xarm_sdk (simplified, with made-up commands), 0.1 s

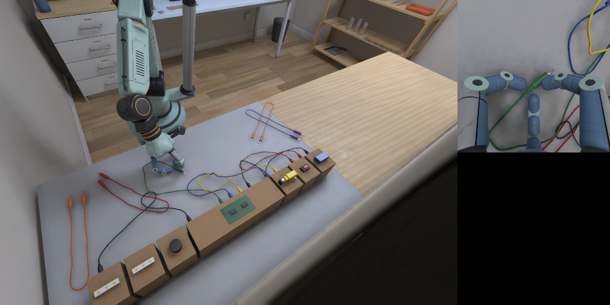R 442 -89 5, 39 21 -90, 81 -55 23, 23, tips 0 -20 132, 17 10 133, -17 10 133. Base. Camera 885 -189 636, -50 38 -78, 54 84 6
arm.set_servo_cartesian([442.3, -88.9, 5.4, 165.6, -22.4, 61.5])
arm.set_gripper_position(139)
arm.move_thumb(0.0, -19.6, 132.1)
arm.move_index(17.3, 10.0, 132.7)
arm.move_middle(-16.7, 9.8, 132.5)
base.move(0.0, 0.0, 0.0)

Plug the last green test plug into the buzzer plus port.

arm.set_servo_cartesian([442.4, -88.8, 3.6, 165.6, -22.4, 61.5])
arm.set_gripper_position(145)
arm.move_thumb(0.0, -19.8, 132.4)
arm.move_index(17.7, 10.4, 132.9)
arm.move_middle(-16.9, 10.0, 132.7)
base.move(0.2, 0.0, 0.0)
